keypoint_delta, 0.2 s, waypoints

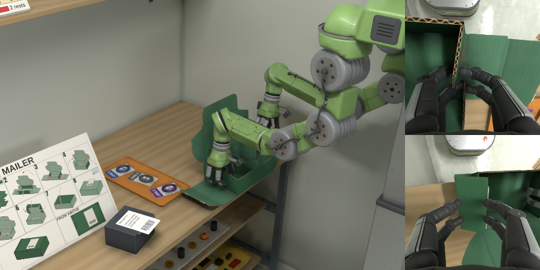R 259 979 1814, -13 98 -15, -65 -20 -74, 37, tips 19 -27 146, 18 26 146, -18 28 146, -18 -26 146. L 82 1070 1619, -5 100 -6, -63 -7 -77, 0, tips 19 -17 130, 18 -33 147, -18 -22 147, -18 -7 133. Base. Camera 1091, 1 47 88, 100 -3 0

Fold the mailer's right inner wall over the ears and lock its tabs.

R515496521481501476478483472t500499500i500503500m500501500r500497501 L504510500496498494495499494t500488485i500515500m500517495r500489491 B500500500
